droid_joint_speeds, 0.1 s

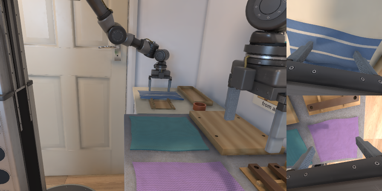R joints 70 47 -92 81 -71 -11 122, 519 -401 180, 0 0 -100, 0 -100 0, 110. L joints 30 18 2 45 -49 -70 -59, 543 398 27, 0 0 -100, 100 -9 0, 108. Torso joints 916. Base. Camera 267 -686 335, 15 94 -30, 99 -15 5

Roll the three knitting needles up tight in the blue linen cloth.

[0.00, 0.01, 0.00, 0.02, 0.00, -0.01, 0.01, 0.00, 0.04, 0.00, -0.11, -0.18, 0.18, 0.15, -0.13, 0.01, 0.000, 0.000, 0.000, 0.00]
